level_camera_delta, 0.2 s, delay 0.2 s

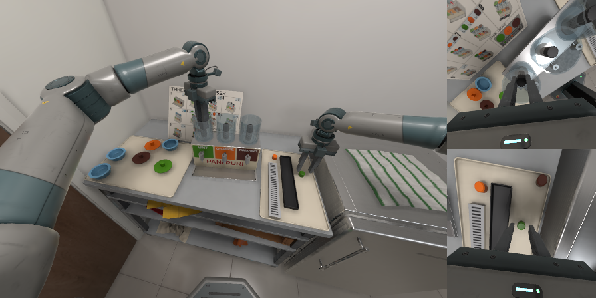R 373 531 446, 0 100 0, 98 0 -20, 41. L -89 356 548, 0 100 0, 73 0 -68, 25. Base. Head 2 42. Camera 581, 0 67 74, 100 0 0

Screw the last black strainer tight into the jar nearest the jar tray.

R500500500 L500500500500503500515 B500500500
